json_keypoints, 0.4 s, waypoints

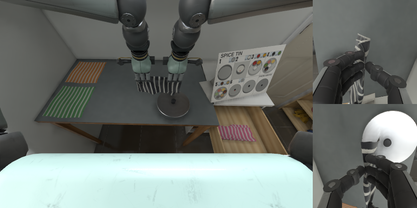R 512 -86 1004, 27 1 -96, -96 -1 -27, 0, tips 0 -9 144, 23 10 147, 0 8 145, -23 10 147. L 516 58 1001, 25 1 -97, 97 1 25, 0, tips 0 9 145, 23 -10 147, 0 -8 145, -23 -10 147. Base. Head 0 58. Camera 121 -5 1373, 53 0 -85, 0 -100 0
{"right": {"points": [479.7, -86.7, 1119.3, 521.6, -85.5, 1006.4, 502.3, -85.7, 1001.0], "thumb": [0.0, -8.8, 144.4], "index": [23.0, 10.3, 146.5], "middle": [0.0, 8.2, 145.1], "ring": [-23.0, 9.8, 146.7]}, "left": {"points": [485.7, 56.1, 1117.5, 525.3, 57.7, 1003.8, 506.0, 57.5, 998.8], "thumb": [0.0, 9.1, 144.8], "index": [23.0, -9.6, 146.9], "middle": [0.0, -8.0, 145.4], "ring": [-23.0, -9.6, 146.9]}, "base": [0.0, 0.0, 0.000], "head": [0.000, 1.012]}

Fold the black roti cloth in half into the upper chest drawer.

{"right": {"points": [481.6, -83.3, 1118.4, 523.3, -82.5, 1005.5, 504.0, -82.7, 1000.1], "thumb": [0.0, -4.9, 142.9], "index": [23.0, 10.0, 146.4], "middle": [0.0, 2.1, 142.8], "ring": [-23.0, 9.5, 146.6]}, "left": {"points": [487.8, 59.6, 1116.2, 527.3, 60.8, 1002.4, 507.9, 60.5, 997.5], "thumb": [0.0, 5.9, 143.6], "index": [23.0, -9.7, 146.9], "middle": [0.0, -2.4, 143.1], "ring": [-23.0, -9.5, 146.9]}, "base": [-14.0, -22.2, 0.001], "head": [0.002, 1.012]}
